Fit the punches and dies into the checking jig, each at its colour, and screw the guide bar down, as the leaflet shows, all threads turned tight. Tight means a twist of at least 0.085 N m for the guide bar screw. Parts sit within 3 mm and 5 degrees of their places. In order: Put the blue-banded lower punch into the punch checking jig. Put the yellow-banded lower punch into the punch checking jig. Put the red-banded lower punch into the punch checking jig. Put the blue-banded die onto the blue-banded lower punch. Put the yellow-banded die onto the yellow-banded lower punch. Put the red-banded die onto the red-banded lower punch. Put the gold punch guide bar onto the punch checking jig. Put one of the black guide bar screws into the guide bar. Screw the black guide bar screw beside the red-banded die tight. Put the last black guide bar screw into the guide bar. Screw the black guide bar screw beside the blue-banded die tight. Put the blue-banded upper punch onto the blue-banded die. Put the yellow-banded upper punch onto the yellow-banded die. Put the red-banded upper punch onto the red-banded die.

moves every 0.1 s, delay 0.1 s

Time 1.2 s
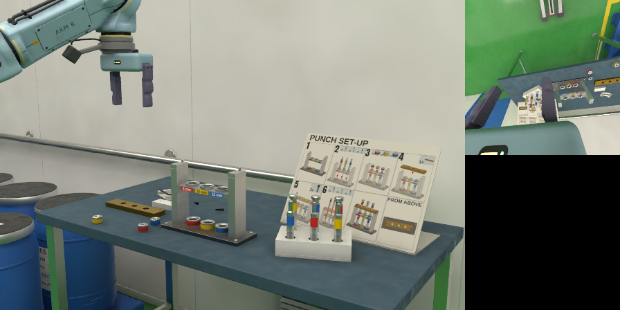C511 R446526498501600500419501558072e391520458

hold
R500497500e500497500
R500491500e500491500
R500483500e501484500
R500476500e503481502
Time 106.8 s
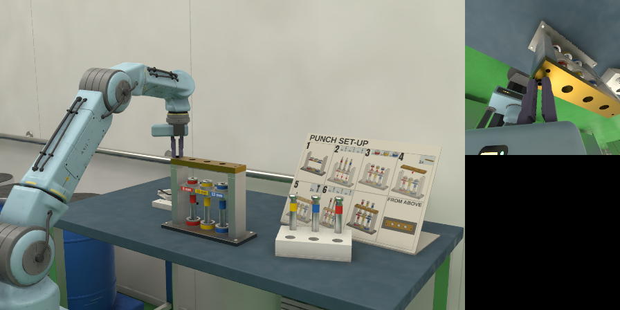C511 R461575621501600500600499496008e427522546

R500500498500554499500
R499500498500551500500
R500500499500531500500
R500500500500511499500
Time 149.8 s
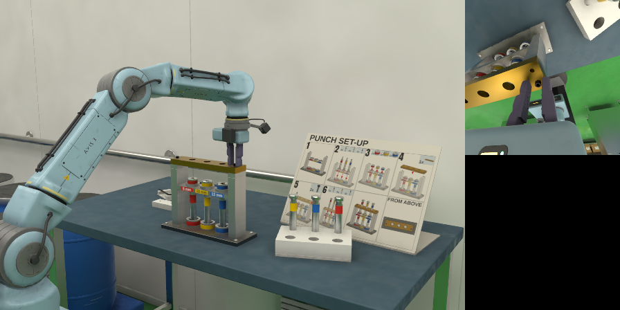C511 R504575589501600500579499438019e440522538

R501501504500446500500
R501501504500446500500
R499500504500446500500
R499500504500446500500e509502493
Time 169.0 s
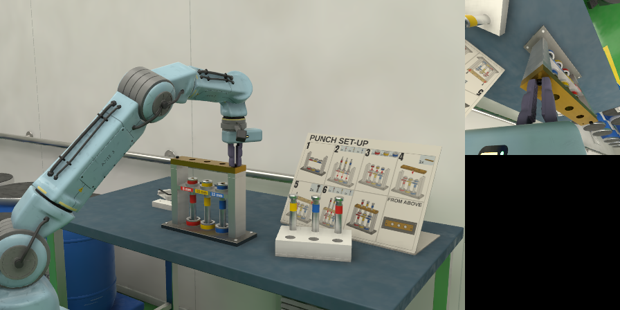C511 R502576590501600501406501467009e455523522

R500500501499551500500e496500505
R501500501499552500500
R501500501500552500500
R501500501500553500500
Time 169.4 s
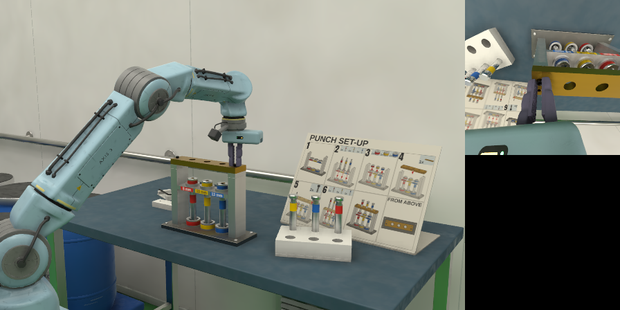C511 R502576591501600500409501542008e452523525

R502500501500554500500
R502500500499555500500
R502500500500554500500
R502500500500554500500
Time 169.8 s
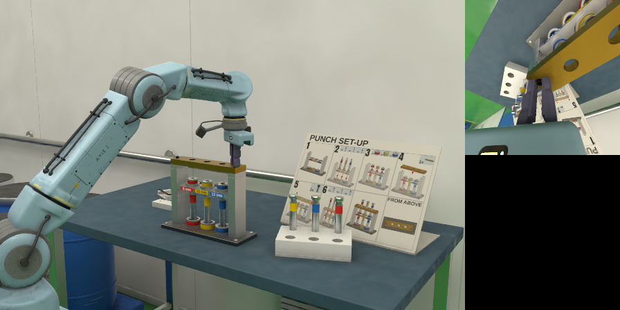C511 R502575591501600500467500595008e449522528

R502500499500554501500e497501505
R502500499500554501500
R502500499500554500500
R501500498500555500500
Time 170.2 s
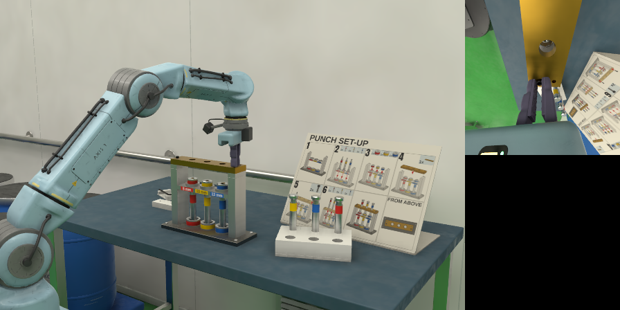C511 R503575591501600501545499589009e447522531

R501500498500554500500
R501500498500554500500
R500500499500553500500
R500500498500554500500e495499504
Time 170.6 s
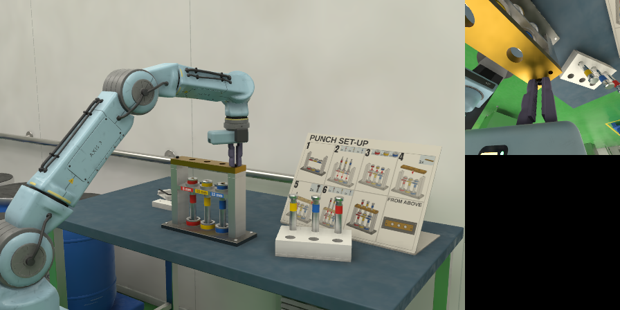C511 R504575590501600500596499529009e444522534

R499500498500555500500
R499500498501554500500
R499500499500551500500
R499500499500532500500
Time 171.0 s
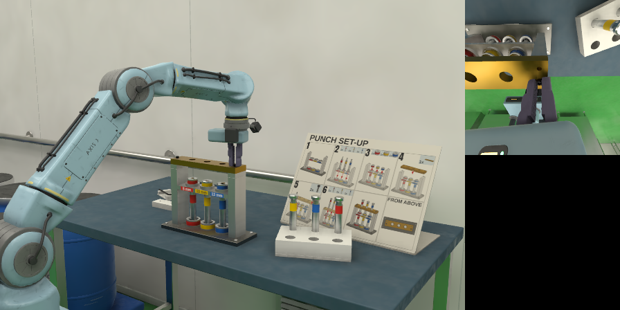C511 R503575589501600500582499443008e440522537

R500500500500512500500
hold
hold
R500500500500500500510
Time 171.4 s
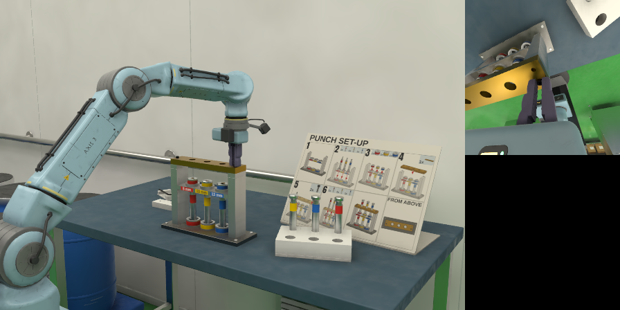C511 R503575589501600500570500428008e440522538

hold
hold
hold
R500500500
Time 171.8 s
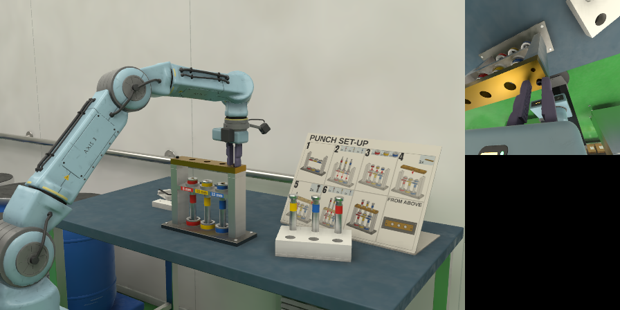C511 R503575589501600500570500428018e440522538

R501499499
R502498498
R502498498
hold
hold
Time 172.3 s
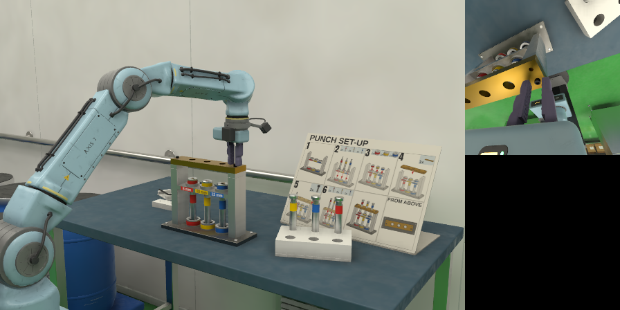C511 R504575589501600500570500428018e440522537

R500493500
R502485499501500499500
R511484497504499496500
R522489495507498493500
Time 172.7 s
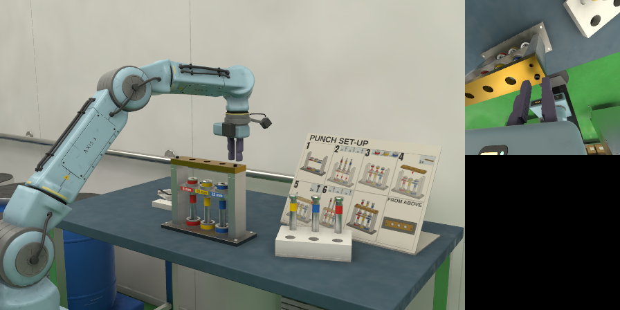C511 R506570588503600503570500429018e440521536

R534498492509498492500
R542504489509498492500
R547511487509498492500
R549515486509497491520
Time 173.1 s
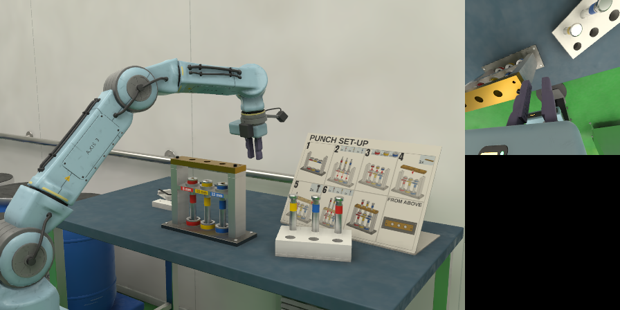C511 R520570585513598514572500431018e445522533

R550517485510497491500
R550519485510498491500e528513483
R548519486509498491500
R547519486509498491500
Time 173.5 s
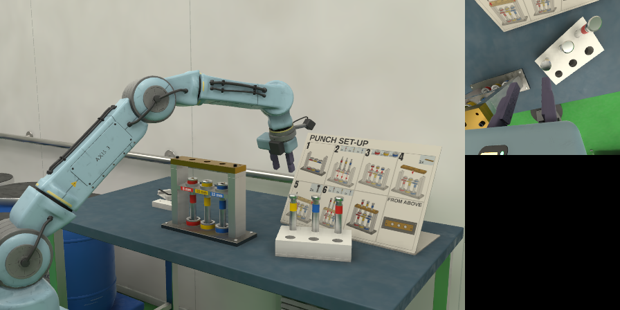C511 R544579578526592530575500434038e459529526

R539516489508498493500
R532513491506498494500
R518508495
hold
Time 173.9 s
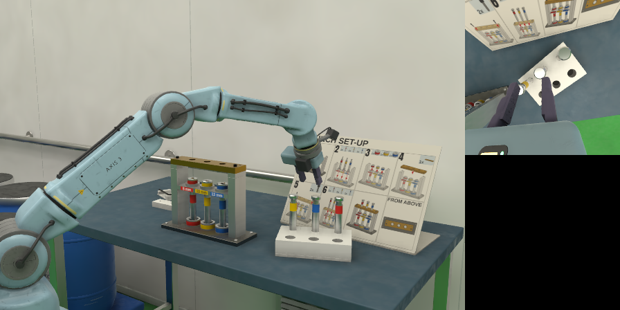C511 R558584574532587538577500436038e467535522

R500500500
hold
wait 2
R503509503
R505518505
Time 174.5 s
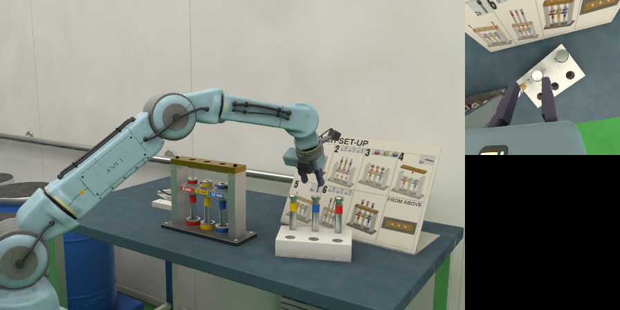C511 R558584574532587538577500436038e467535522

R505521505
R503516503501500500500
R502513502
R501512500
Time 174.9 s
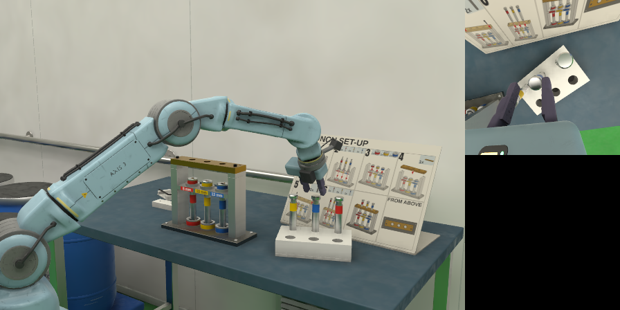C511 R560592576532587538577500436038e470539523

R499508501
R499504501
R499502501
hold
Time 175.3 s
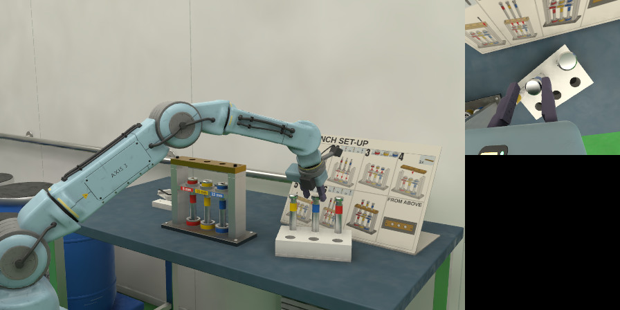C511 R560596576532586539577500436038e470539524

hold
R500500500500500500462
hold
hold
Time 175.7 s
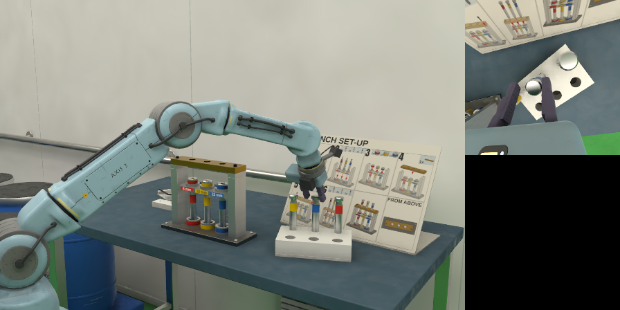C511 R560596576532586539577500436035e470539524

hold
hold
hold
hold
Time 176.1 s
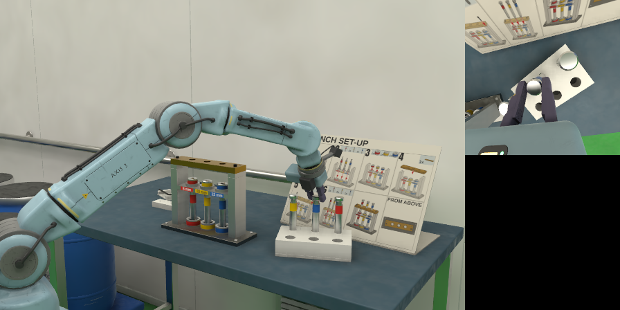C511 R560596576532586539577500436024e470539524

hold
R500490500
R500478500
R500464500
